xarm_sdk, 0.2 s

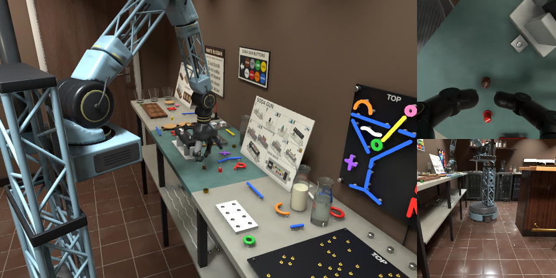R 581 61 954, 0 1 -100, 93 38 0, 20, tips 0 -23 158, 30 125 157, 0 20 160, -30 124 157. Base. Camera -242 -886 1554, 62 69 -37, 74 -67 0
arm.set_servo_cartesian([581.0, 60.7, 953.8, 179.9, -0.3, 112.1])
arm.set_gripper_position(113)
arm.move_thumb(0.0, -23.0, 158.2)
arm.move_index(30.3, 125.0, 156.8)
arm.move_middle(0.0, 20.5, 160.1)
arm.move_ring(-30.3, 124.5, 156.9)
base.move(0.0, 0.0, 0.0)

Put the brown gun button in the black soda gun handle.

arm.set_servo_cartesian([581.6, 61.5, 939.9, 179.6, -0.2, 111.9])
arm.set_gripper_position(114)
arm.move_thumb(0.0, -23.1, 158.1)
arm.move_index(30.3, 124.2, 157.2)
arm.move_middle(0.0, 21.0, 160.1)
arm.move_ring(-30.3, 123.9, 157.5)
